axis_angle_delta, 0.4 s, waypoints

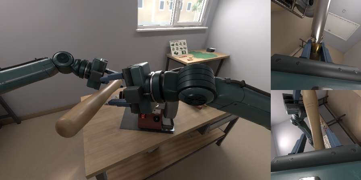R 347 166 469, 13 94 -31, -17 -29 -94, 60. L 483 189 425, 34 -85 -39, 27 -31 91, 26. Base. Head 16 32. Camera 115 25 638, 81 24 -54, 28 -96 0

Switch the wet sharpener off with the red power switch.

right position: 0.0 0.0 -0.1; rotation: 0.90 -0.31 0.30 0.1
left position: 0.0 0.0 0.1; rotation: -0.85 0.03 -0.52 0.1; gripper: 0.0
base: 0.0 0.0 0.0
